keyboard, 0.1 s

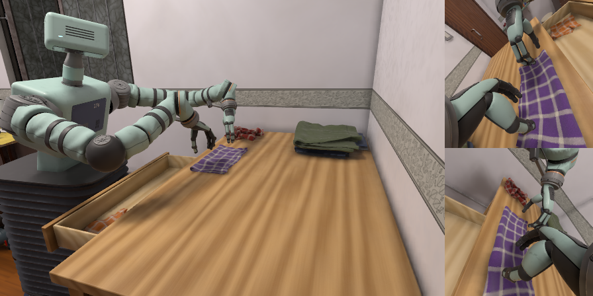R -84 315 963, 0 100 0, 75 0 66, 48, tips 13 9 104, 17 70 105, 3 70 105. L 12 314 1076, 0 100 0, -12 0 99, 48, tips 12 -9 104, 18 -70 105, 3 -70 105. Base. Camera 1160, -1 31 95, 100 4 0

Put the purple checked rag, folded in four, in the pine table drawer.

R> d2 f1 w4 q3 L> d2 f1 s6 e3
